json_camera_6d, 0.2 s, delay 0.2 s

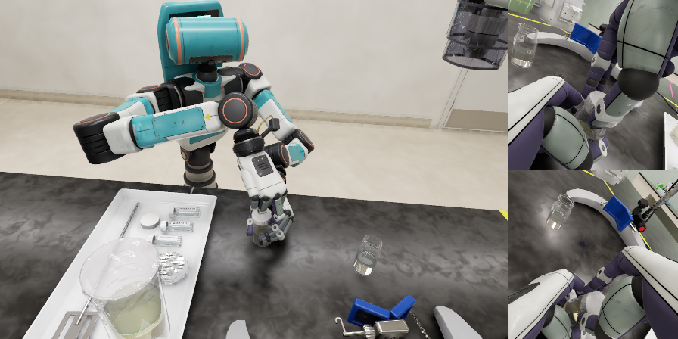R 29 91 677, -5 81 59, 53 52 -67, 27, tips 12 23 122, 22 60 122, 8 70 123, -8 28 64, -17 31 57. L 9 144 691, -60 73 -33, -77 -40 50, 16, tips 15 -28 120, 20 -60 121, 7 -58 121, -8 -29 63, -17 -31 56. Camera 557, 4 -81 -58
{"right": {"position": [0.029, 0.091, 0.677], "rotation": [0.844, -0.284, 0.455, 0.535, 0.517, -0.668], "gripper": 0.027, "thumb": [0.012, 0.023, 0.122], "index": [0.022, 0.060, 0.122], "middle": [0.008, 0.070, 0.123], "ring": [-0.008, 0.028, 0.064], "little": [-0.017, 0.031, 0.057]}, "left": {"position": [0.009, 0.144, 0.691], "rotation": [-0.235, -0.556, -0.798, -0.767, -0.399, 0.503], "gripper": 0.016, "thumb": [0.015, -0.028, 0.120], "index": [0.020, -0.060, 0.121], "middle": [0.007, -0.058, 0.121], "ring": [-0.008, -0.029, 0.063], "little": [-0.017, -0.031, 0.056]}}

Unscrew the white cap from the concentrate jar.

{"right": {"position": [0.027, 0.094, 0.676], "rotation": [0.843, -0.284, 0.457, 0.536, 0.515, -0.669], "gripper": 0.014, "thumb": [0.012, 0.028, 0.121], "index": [0.022, 0.058, 0.121], "middle": [0.008, 0.067, 0.122], "ring": [-0.008, 0.029, 0.063], "little": [-0.016, 0.031, 0.057]}, "left": {"position": [0.010, 0.144, 0.691], "rotation": [-0.232, -0.557, -0.798, -0.766, -0.402, 0.503], "gripper": 0.001, "thumb": [0.021, -0.070, 0.096], "index": [0.021, -0.042, 0.113], "middle": [0.004, -0.035, 0.106], "ring": [-0.008, -0.029, 0.063], "little": [-0.017, -0.031, 0.057]}}
